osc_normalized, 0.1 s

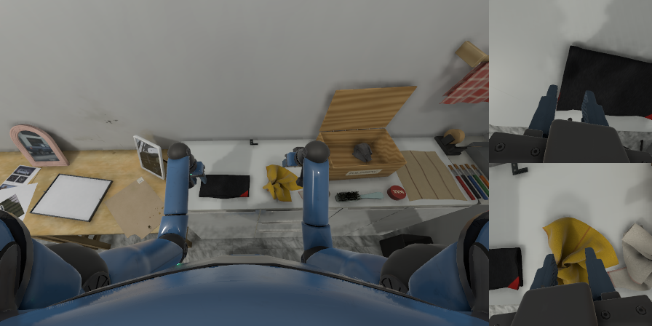R 517 -193 159, 39 12 -91, 7 -99 -10, 40. L 487 206 62, 0 -13 -99, 3 -99 13, 36. Base. Head 0 58. Camera 99 0 832, 53 0 -85, 0 -100 0

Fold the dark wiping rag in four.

[0.037, -0.039, 0.006, -0.039, 0.014, 0.101, 0.15, 0.000, 0.002, -0.020, 0.000, 0.000, 0.000, 0.24, 0.000, 0.000, 0.000, 0.000, 0.000]
